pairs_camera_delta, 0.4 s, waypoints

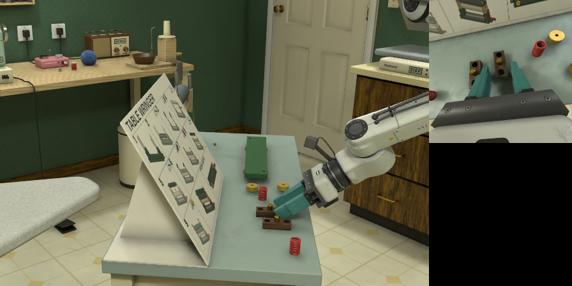R 145 140 1141, -81 53 25, 8 -32 94, 42. Base. Camera 517, 2 -95 -32

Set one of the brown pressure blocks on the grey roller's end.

position x=+0 y=+2 z=+2 rotation rx=-0.5 ry=+0.1 rz=-0.3 grip=-33 | base forward=+0 left=+0 turn_left=+0.0
